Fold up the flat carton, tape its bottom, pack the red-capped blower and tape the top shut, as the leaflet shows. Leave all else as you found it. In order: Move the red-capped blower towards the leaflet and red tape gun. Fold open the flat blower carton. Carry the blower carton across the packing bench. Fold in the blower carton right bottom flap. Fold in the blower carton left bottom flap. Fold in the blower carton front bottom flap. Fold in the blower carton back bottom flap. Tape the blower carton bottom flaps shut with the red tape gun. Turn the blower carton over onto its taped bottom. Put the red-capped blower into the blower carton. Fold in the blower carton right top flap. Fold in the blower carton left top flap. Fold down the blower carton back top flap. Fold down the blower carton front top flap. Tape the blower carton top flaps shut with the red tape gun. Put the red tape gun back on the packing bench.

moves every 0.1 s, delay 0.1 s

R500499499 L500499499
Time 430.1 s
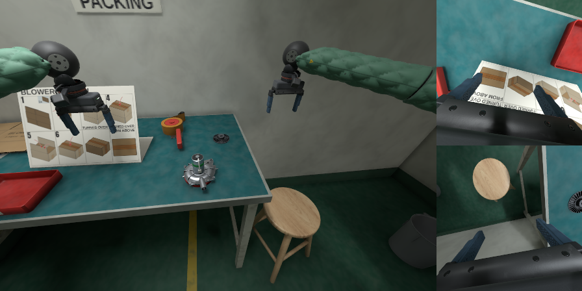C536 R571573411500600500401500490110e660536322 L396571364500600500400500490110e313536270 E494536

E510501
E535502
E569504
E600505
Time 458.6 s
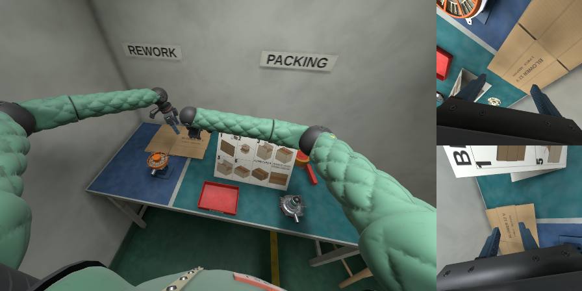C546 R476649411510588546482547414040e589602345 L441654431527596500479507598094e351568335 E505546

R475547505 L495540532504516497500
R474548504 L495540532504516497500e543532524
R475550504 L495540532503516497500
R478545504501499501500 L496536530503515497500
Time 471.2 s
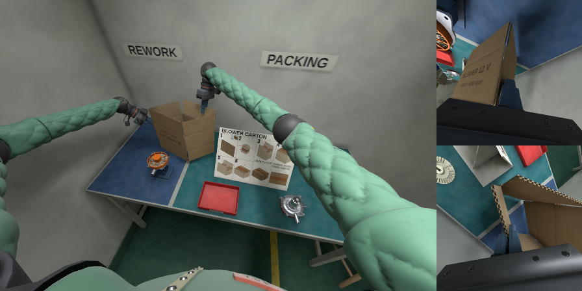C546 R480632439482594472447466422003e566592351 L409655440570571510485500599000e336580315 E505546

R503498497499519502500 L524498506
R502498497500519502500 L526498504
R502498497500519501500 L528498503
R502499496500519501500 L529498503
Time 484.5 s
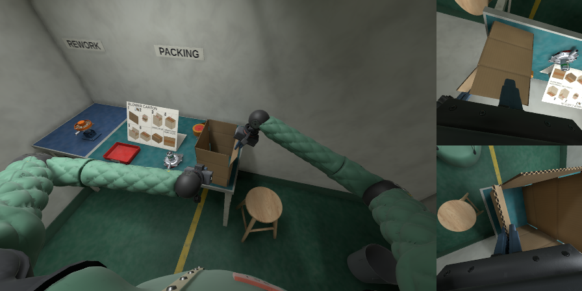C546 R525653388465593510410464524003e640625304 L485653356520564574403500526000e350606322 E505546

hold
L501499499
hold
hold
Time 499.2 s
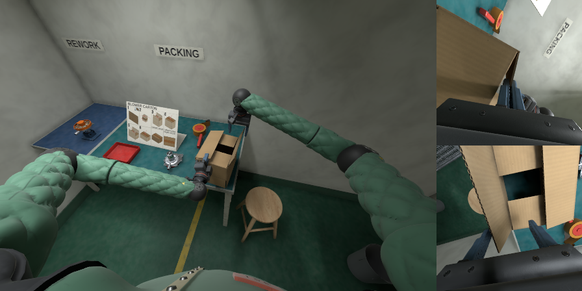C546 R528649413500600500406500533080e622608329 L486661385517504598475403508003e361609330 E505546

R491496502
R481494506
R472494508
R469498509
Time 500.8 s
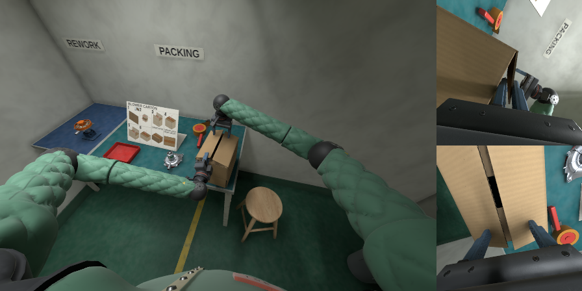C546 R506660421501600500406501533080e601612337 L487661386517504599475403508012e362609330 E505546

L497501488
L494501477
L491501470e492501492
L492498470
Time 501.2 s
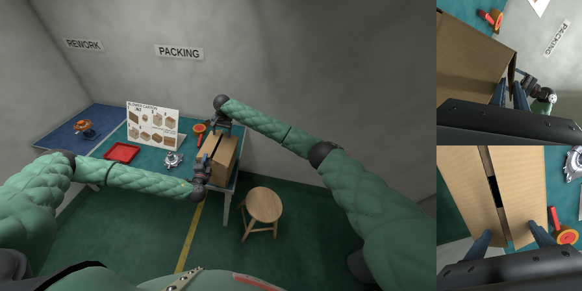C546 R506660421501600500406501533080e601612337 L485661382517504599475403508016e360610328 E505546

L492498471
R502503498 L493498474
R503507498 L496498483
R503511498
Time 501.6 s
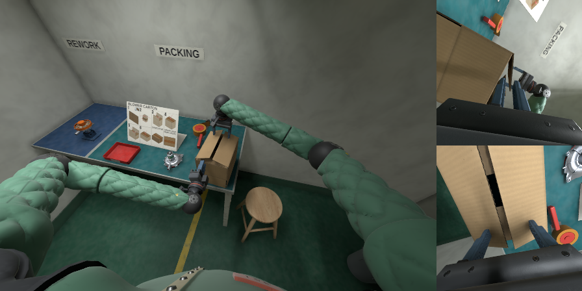C546 R506661421500600500406500533081e601612337 L481661371517504598475403509016e356611324 E505546

R504515497
R504517497
R504514498
R503508498
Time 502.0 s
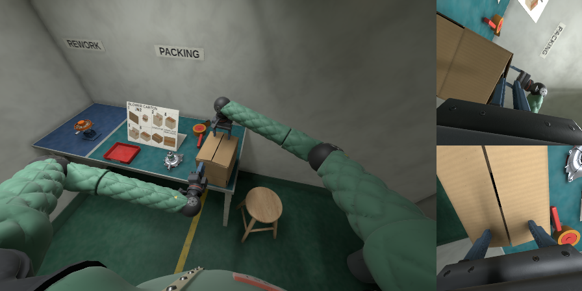C546 R507663421500600500406500533079e601614337 L481661369517504599475403508016e356612324 E505546

L500498499
hold
R502502498 L498499499500501501529
R502494498 L486504498496504506500e484481497
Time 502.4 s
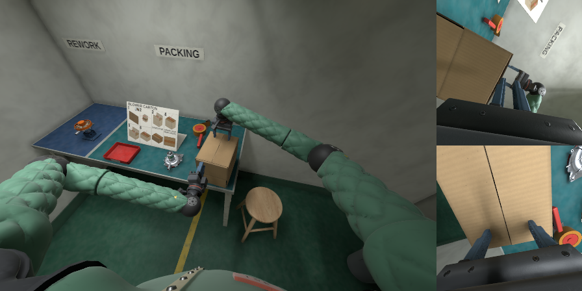C546 R507665421500600500406500533078e601614336 L481661369517504599475403508016e356612324 E505546

R502485498 L472509499493508511500e469467490
R502479498 L466510500491510514500e463460485
R502476498 L466510502490510515500e465459484
R502475498 L470507505490510515500e471460486
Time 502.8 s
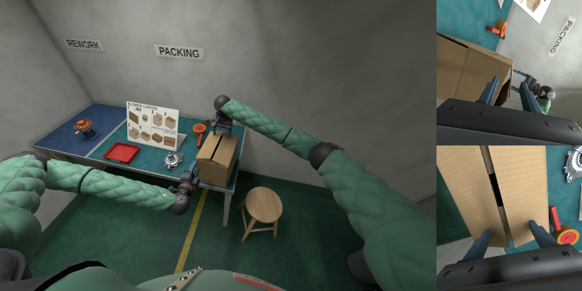C546 R507661421500600500406500533081e602612337 L473663369523512597486402516045e345601319 E505546

R502475498 L474505508490510515500e476461489
R502475499 L478502511490510515500e481462492
R502474499500500500530 L480501514490510515500e485463495
R502476495 L482500517490510515500e489463499
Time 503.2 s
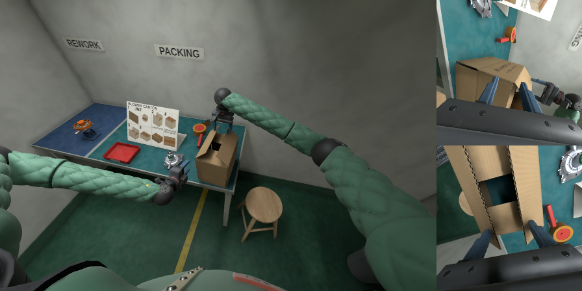C546 R507651420500600500406500533080e604608338 L461667372531531590510405529045e335585314 E505546

R500478490 L485499519490511515500
R499481485500499501500 L489497522490511514500
R499487480500498501500e503497500 L493497524490511514500e503474510
R500492477500498500500 L496496528490511514500e508476515
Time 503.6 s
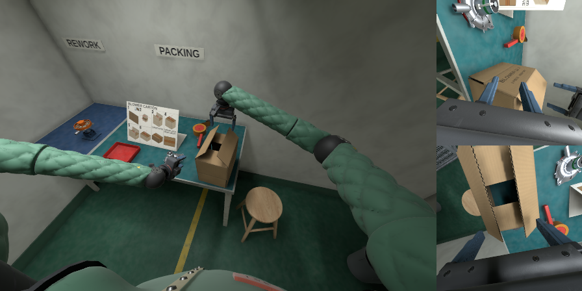C546 R507642417500600500405500533110e605606339 L454667381536552577538416539045e331570313 E505546

R500494476500498500500 L499496531490511514500e512475521
R499496476500498500500 L504495535490511513500e521475530
R499496475500498500500 L508496538490512513500e528475536
R499495475500498500500e505494500 L511497540490513512500e533475539
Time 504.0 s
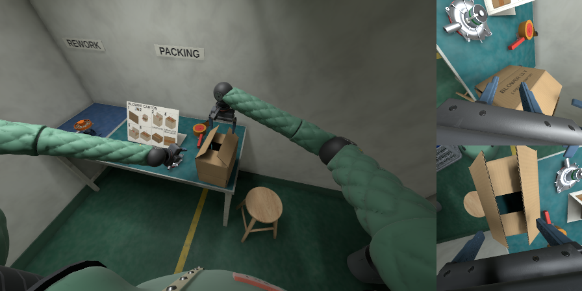C546 R507640409500600500405500530110e610606337 L452666392536567565557429542045e335561320 E505546

R499495476499498500500e507486503 L511500539490513512500e537477540
R499495475499498500500e506488503 L509504536491513512500e539479539
R498496476500498500500 L504508529491514512500e538484535
R499497484e499503499 L500512524491514512500e536491531
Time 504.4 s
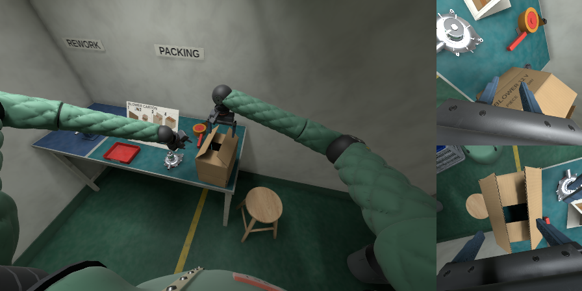C546 R505638398500600500404500527110e614603336 L457667411533582547577448537045e347551333 E505546

Re495502501 L498515522491513512500e534501528
L499518521491513512500e532515526
Re495501502 L499521522490513512500e531527524
L501523524490514513500e537528526
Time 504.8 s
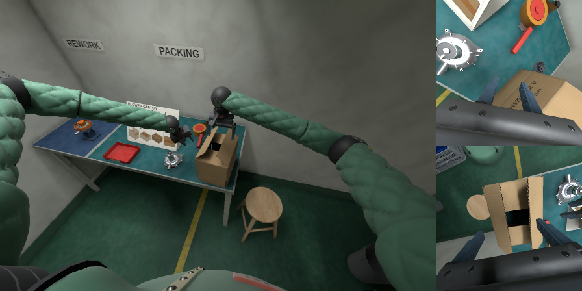C546 R504638394500600501403500526110e614603335 L456672420527591533589464528045e358550342 E505546

L504523526490514512500e545524529
L508525529491513512500e555525532
L509525532491513512500e561528531
L511529534491513512500e569537530
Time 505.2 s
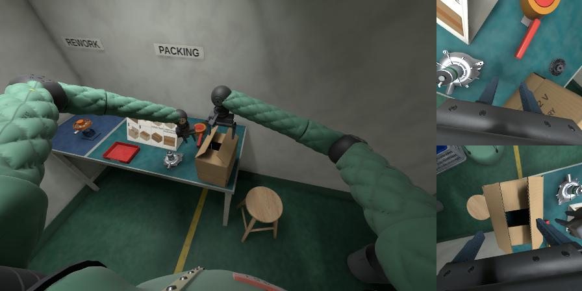C546 R505637394500600500403500526110e615603335 L457683433513598513598485511045e373558352 E505546

L512528534491512510500e570543525
L509517522495508506500
L503505507499503503500
hold
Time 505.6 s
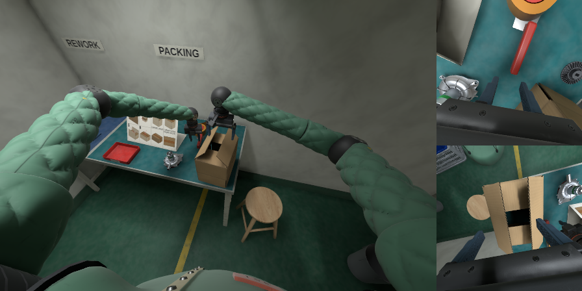C547 R504638394500600500403500526110e614603335 L461695445501600499600499496045e395569360 E505546

hold
R501498498
hold
hold
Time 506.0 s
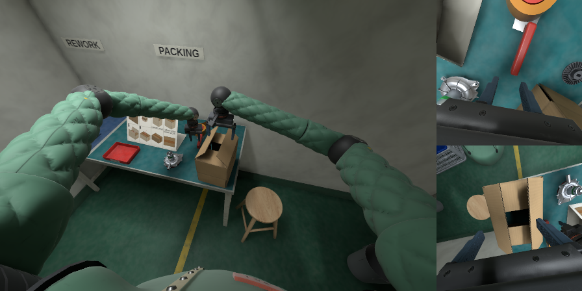C546 R504637394500600501403500526110e614603335 L461695446501600500600499496045e395569361 E505546

R503499500
hold
hold
R500498498
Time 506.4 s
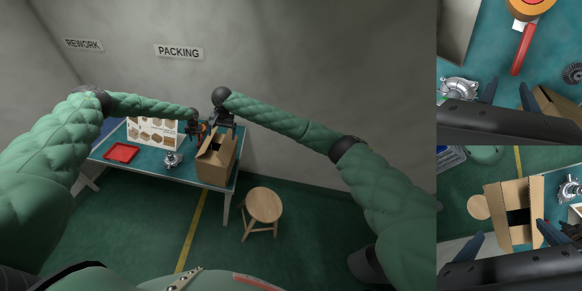C547 R505638394500600500403500526110e614603335 L461695446500600500600500496045e395569360 E505546

hold
B501500500
B503502498
B507504497
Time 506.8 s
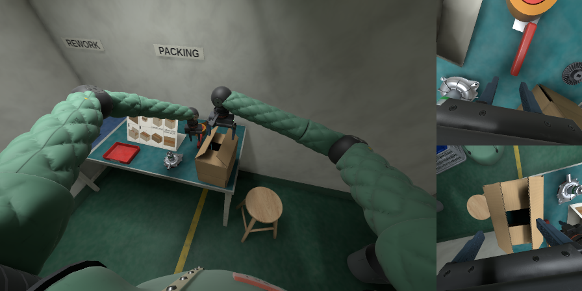C546 R504638394500600500403500526110e614603335 L461695446500600500600500496045e395569361 E505546

B512507495
B515509494
B518510492
B520512491
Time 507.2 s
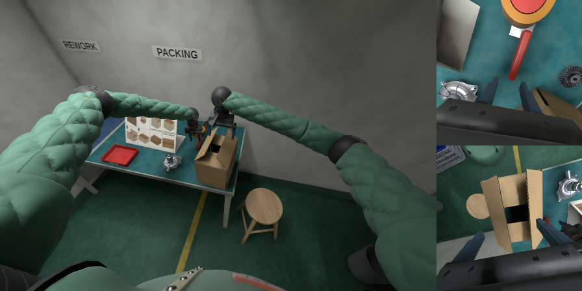C546 R504638395500600500403500526110e614603336 L461695447500600500600500496045e395569362 E505546

B522513491
B523513490
B523513490
B522513491
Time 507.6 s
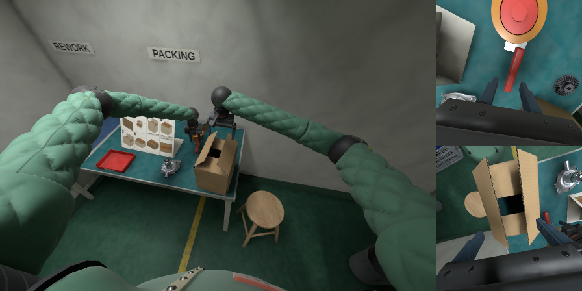C546 R504638394500600500403500526110e614603335 L461695446500600500600500496045e395569361 E505546

B520511492
B518510492
B515509493
B511507495
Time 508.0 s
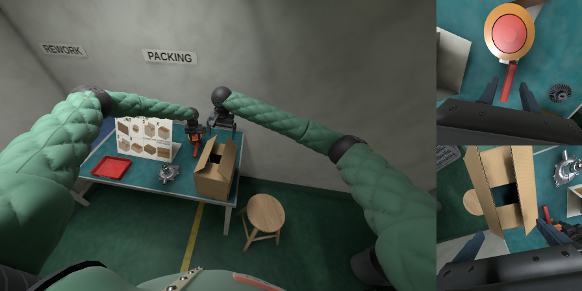C547 R505638394500600500403500526110e615603335 L462695445501600500600499496045e395569361 E505546

B507504497
hold
hold
hold
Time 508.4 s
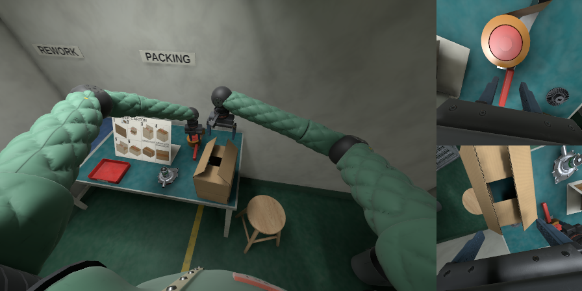C547 R505638393500600500403500526110e615603334 L462695445501600500600499496045e395568360 E505546

hold
hold
R501499500 L500499499
hold
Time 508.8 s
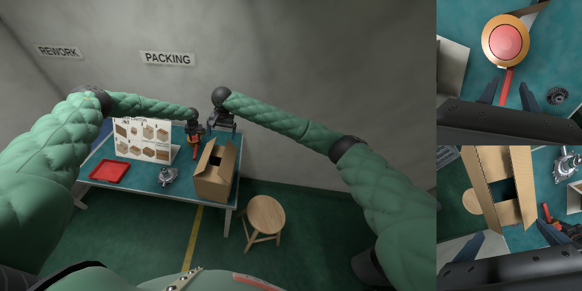C546 R504637394500600500403500526110e614603335 L461695446500600500600500496045e395569361 E505546

hold
hold
hold
hold
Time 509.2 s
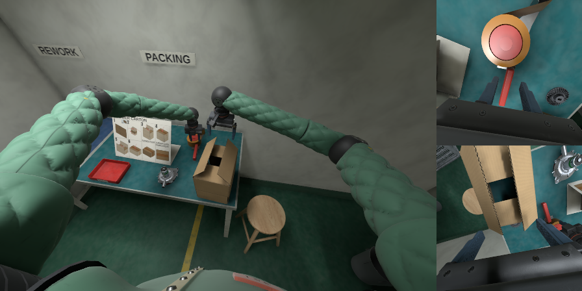C547 R505637394500600500403500526110e615603335 L461695445500600500600500496045e395569360 E505546

L501497499
hold
hold
hold
L501516496
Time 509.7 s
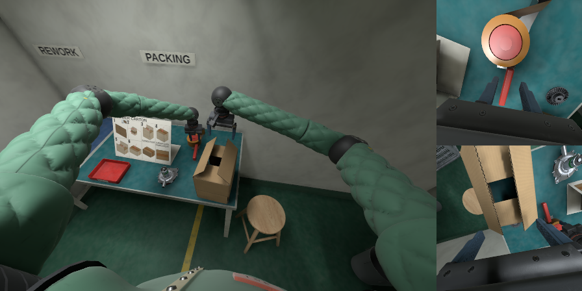C546 R505637394500600500403500526110e615603335 L461694446500600500600500496045e395569361 E505546

L501533495
L501541495e526539502
L501533499e527533502
L501530499
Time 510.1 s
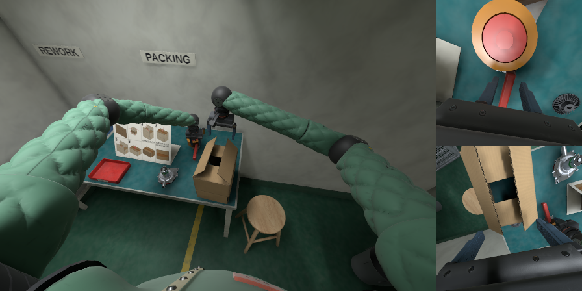C546 R505637394500600500403500526110e615603335 L461707445500600500600500496045e398576361 E505546

L500528498
L500518497
hold
hold
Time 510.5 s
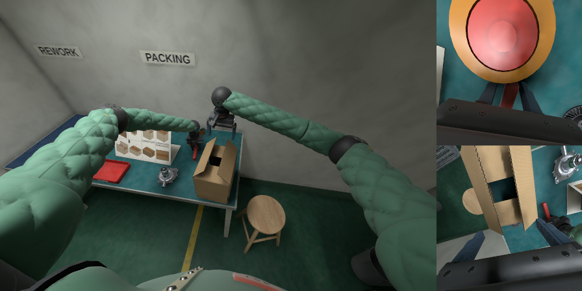C547 R505638394500600500403500526110e614603335 L461717444500600500600500496045e402585360 E505546

hold
L501498499500500501460
L501498499500500501460
L501498499500500500460
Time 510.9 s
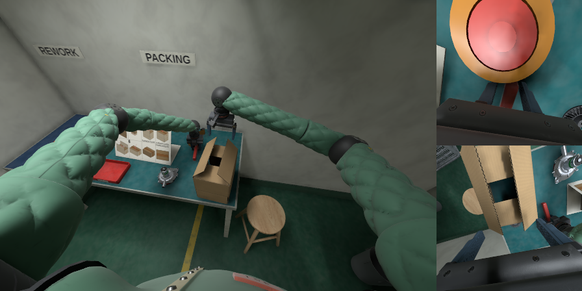C546 R505638394500600500403500526110e615603335 L461717445500600500600500496040e403585360 E505546

L500498499500500500471
hold
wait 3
L500497499
L501495499
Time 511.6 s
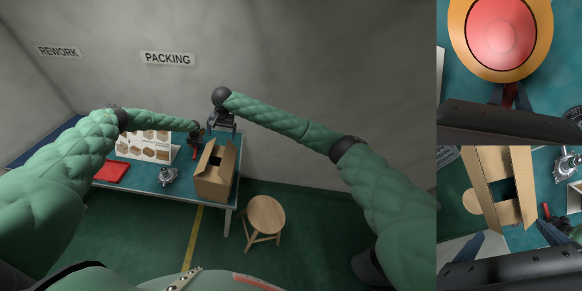C546 R505638394500600500403500526110e614603335 L461717445500600500600500496022e403585360 E505546

L501491499
L501483499
L500475499e503493503
L500465498e500485504
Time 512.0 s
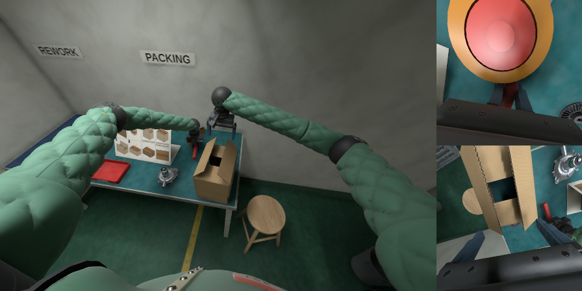C547 R505638394500600500403500526110e614603334 L461715444500600499600500496022e402583360 E505546

L501459499e498483503
L501469499e502491502
L501487499
hold
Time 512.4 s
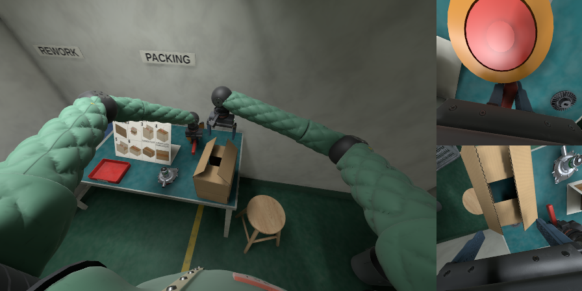C546 R505637394500600500403500526110e615603335 L461702444500600499600500496022e397574361 E505546

hold
L501497499502500500500
hold
R500506498 L500491487500500497500
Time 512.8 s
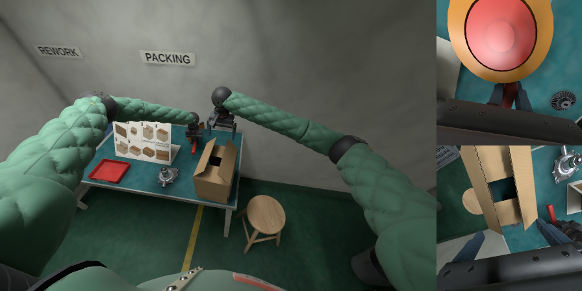C547 R505638394500600500403500526110e614603334 L461702444500600499600500496022e397574360 E505546

R498520499 L499484468496501491500
R497532500500500500486 L497476453493501485500e457503483
R497535500 L496472447491500484500e454502479
R499533500500500500479 L495468447491497484500e455501477
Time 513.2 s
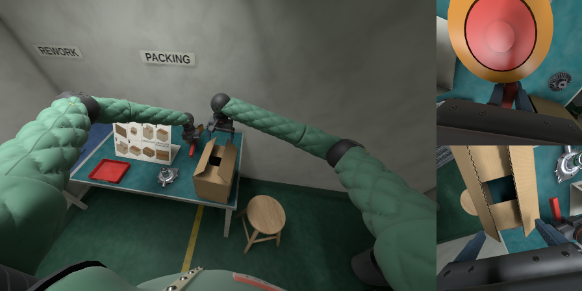C547 R504645394500600500403500526105e613606333 L461698434511599494599488495022e384572356 E505546

R500527499 L495468449492496486500e458501476
R502524499500500500496 L494467451492494487500e459501474
R502524499 L494467451492493487500e461501473
R502523499 L493466451492492488500e461500470
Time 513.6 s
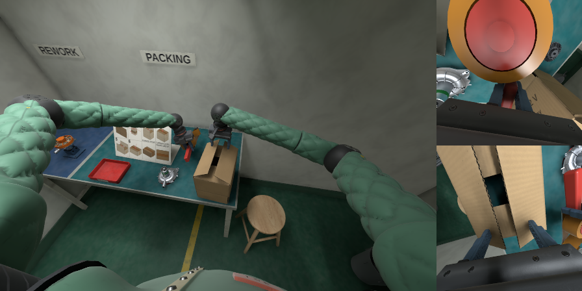C546 R504658395501600500403501526080e613611332 L458684411534592482594466505022e364569345 E505546

R501524499 L492466451492491489500e463500469
R501520499 L492468451492489490500e464500467
L493469451492488490500e465499465
L494471449492487490500e465499462
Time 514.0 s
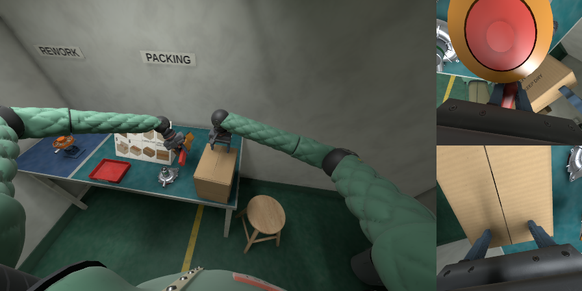C546 R504665396500600500403500526078e613614331 L455671392550583477586454522022e345566331 E505546

L494473448493487489500e467500460
L495477446492487489500e469504458
L496479446491487489500e472504458
L498483445491488489500e475507458
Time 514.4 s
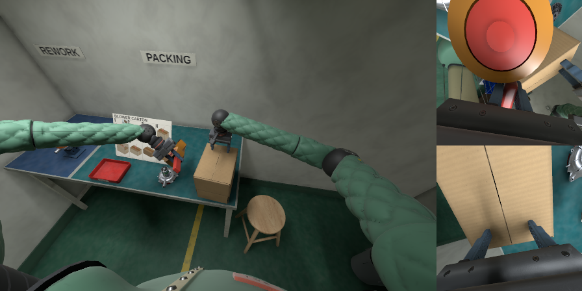C546 R504665396500600500403500526078e613615331 L452662371566572479572446543022e330565313 E505546

L499485443491488488500e476506456
R502504498500500500500 L500487442490490487500e480506459
L501487442489492487500
L503486442488496486500
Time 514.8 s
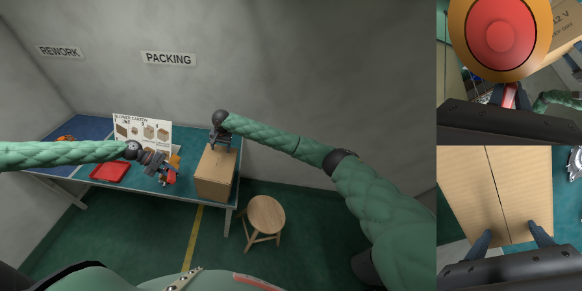C546 R504665396500600500403500526078e613615331 L451657351579559481556443559022e319566294 E505546

L505484441488498485500
L509483442489500484500e493506477
L514481442490502484500e496505485
L521480447493504483500
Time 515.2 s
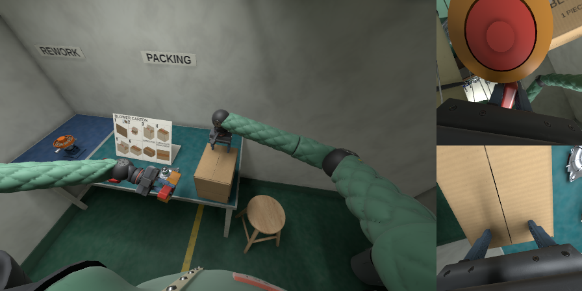C546 R505665397500600500403500526078e614615332 L454651326591535476541444572022e313568280 E505546

L528482452497505483500
L531486462500504485500
L529492473502502489500e507526506
L525497483504500492500e507529502
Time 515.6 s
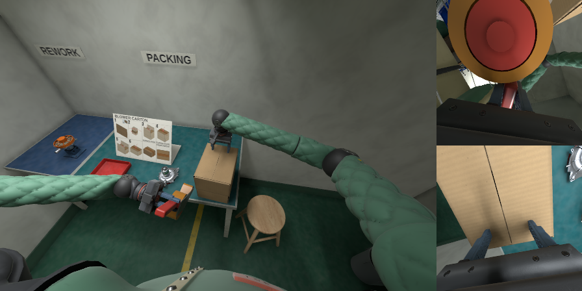C546 R504665397500600500403500526078e613615332 L464644308594513469532439572022e313573279 E505546

L523499486505499493500e507530500
L524499487505499493500e508530501
L524500490505499494500e509529503
L524502492506499495500e510528505
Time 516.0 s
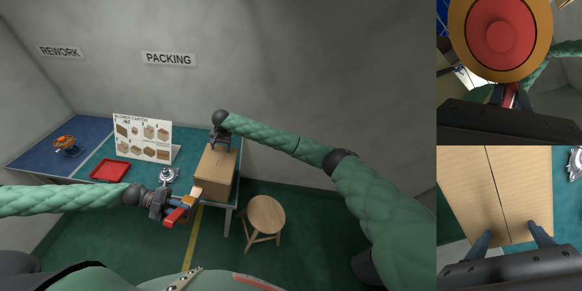C546 R504665397500600500403500526078e613615332 L472644304595506470526432569022e315584279 E505546

L523504493506498496500e510529502
L523504493506498496500e510534495
L520503494506498496500e510534490
L512501496
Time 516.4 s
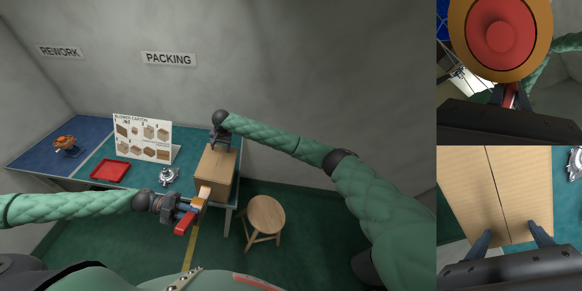C546 R504665397500600500403500526078e613615332 L482646301596502473519426564022e319596279 E505546

L504499498
hold
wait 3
L501499499
L501500500
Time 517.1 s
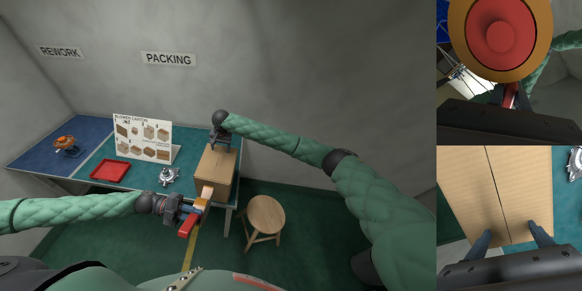C546 R504666397500600500403500526078e613615332 L484647300596500474517423562022e320602277 E505546

L501500500500500499500
hold
L502498498
hold
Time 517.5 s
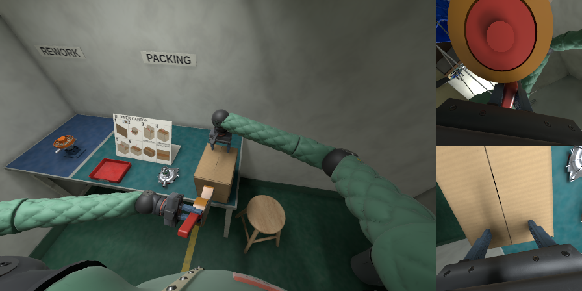C546 R504666397500600500403500526078e613615332 L484648300596499474517424562022e321602277 E505546

hold
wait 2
L501508499503499499500e503512493
L501518499505499499500e505523485
L502523499506500499500e507530480
